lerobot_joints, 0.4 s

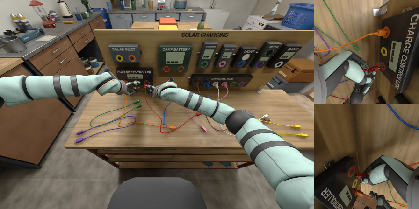R joints 65 28 -57 87 51 -53 -136, 621 61 96, 72 69 3, 4 0 -100, 0, tips 10 32 105, 13 49 106, 5 38 52. L joints 86 64 -86 108 -131 40 23, 589 103 133, 70 -70 -13, 1 -18 98, 13, tips 13 -21 104, 13 -57 105, 5 -36 62. Torso joints 242. Base. Head 0 42. Camera 142 1 504, 64 0 -76, 0 -100 0
{"right_j1.pos": 65.4, "right_j2.pos": 27.8, "right_j3.pos": -57.0, "right_j4.pos": 87.2, "right_j5.pos": 51.5, "right_j6.pos": -53.3, "right_j7.pos": -136.5, "right_grip.pos": 0, "right_thumb_x.pos": 10.0, "right_thumb_y.pos": 31.5, "right_thumb_z.pos": 104.5, "right_index_x.pos": 13.1, "right_index_y.pos": 49.4, "right_index_z.pos": 105.5, "right_middle_x.pos": 5.2, "right_middle_y.pos": 38.2, "right_middle_z.pos": 52.5, "left_j1.pos": 86.5, "left_j2.pos": 63.9, "left_j3.pos": -85.6, "left_j4.pos": 108.3, "left_j5.pos": -130.8, "left_j6.pos": 39.9, "left_j7.pos": 22.6, "left_grip.pos": 16, "left_thumb_x.pos": 13.0, "left_thumb_y.pos": -21.1, "left_thumb_z.pos": 104.0, "left_index_x.pos": 12.8, "left_index_y.pos": -56.8, "left_index_z.pos": 105.4, "left_middle_x.pos": 4.9, "left_middle_y.pos": -36.5, "left_middle_z.pos": 62.3, "t1.pos": 242.5, "forward.pos": 0.0, "left.pos": 0.0, "turn_left.pos": 0.0, "pan.pos": 0.0, "tilt.pos": 42.5}

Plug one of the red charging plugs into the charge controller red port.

{"right_j1.pos": 66.0, "right_j2.pos": 27.1, "right_j3.pos": -57.6, "right_j4.pos": 83.8, "right_j5.pos": 51.1, "right_j6.pos": -49.9, "right_j7.pos": -139.6, "right_grip.pos": 1, "right_thumb_x.pos": 15.3, "right_thumb_y.pos": 58.4, "right_thumb_z.pos": 91.7, "right_index_x.pos": 19.0, "right_index_y.pos": 23.2, "right_index_z.pos": 92.5, "right_middle_x.pos": 5.2, "right_middle_y.pos": 38.3, "right_middle_z.pos": 52.4, "left_j1.pos": 85.2, "left_j2.pos": 59.9, "left_j3.pos": -86.6, "left_j4.pos": 103.2, "left_j5.pos": -131.4, "left_j6.pos": 37.7, "left_j7.pos": 22.7, "left_grip.pos": 16, "left_thumb_x.pos": 13.1, "left_thumb_y.pos": -21.1, "left_thumb_z.pos": 104.0, "left_index_x.pos": 12.7, "left_index_y.pos": -56.9, "left_index_z.pos": 105.3, "left_middle_x.pos": 4.7, "left_middle_y.pos": -36.2, "left_middle_z.pos": 62.5, "t1.pos": 243.7, "forward.pos": 0.0, "left.pos": 0.0, "turn_left.pos": 0.0, "pan.pos": 0.0, "tilt.pos": 42.4}
